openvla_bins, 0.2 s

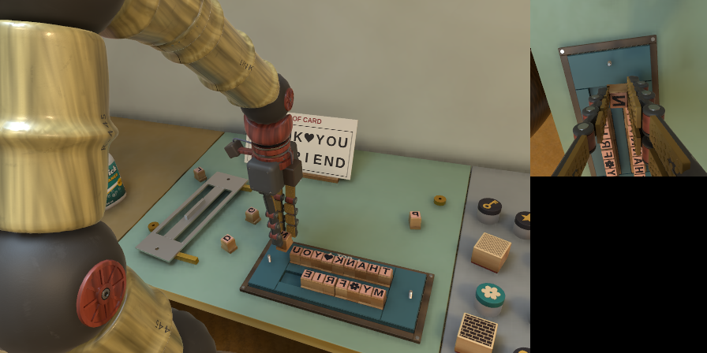R 31 103 856, 11 81 58, 49 -55 67, 21. Base. Camera 675, -11 -81 -57

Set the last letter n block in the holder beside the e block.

137 153 115 127 118 121 36 128 128 128
